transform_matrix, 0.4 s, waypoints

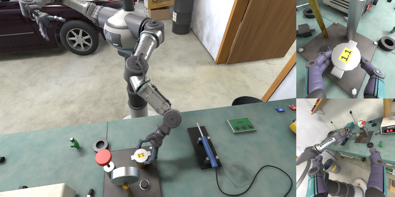R 321 -87 368, 2 96 -29, 89 -14 -42, 83, tips 0 -50 96, 8 49 97, -8 49 97. L 427 426 79, 76 -21 -62, -25 -97 1, 46, tips 0 29 96, 8 -29 96, -8 -28 96. Camera 589 603 625, -52 -44 -73, -61 79 -4
right matrix: 0.448 0.894 0.018 0.321 0.249 -0.144 0.958 -0.087 0.859 -0.424 -0.287 0.368; gripper: 0.083; thumb: 0.000 -0.050 0.096; index: 0.008 0.049 0.097; middle: -0.008 0.049 0.097
left matrix: 0.599 -0.255 0.759 0.427 -0.151 -0.967 -0.205 0.426 0.786 0.008 -0.618 0.079; gripper: 0.046; thumb: 0.000 0.029 0.096; index: 0.008 -0.029 0.096; middle: -0.008 -0.028 0.096

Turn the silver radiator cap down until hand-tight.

right matrix: 0.448 0.894 0.018 0.321 0.248 -0.144 0.958 -0.087 0.859 -0.424 -0.287 0.368
left matrix: 0.596 -0.273 0.755 0.427 -0.165 -0.962 -0.217 0.426 0.786 0.005 -0.618 0.080; gripper: 0.050; thumb: 0.000 0.032 0.096; index: 0.008 -0.030 0.096; middle: -0.008 -0.029 0.096
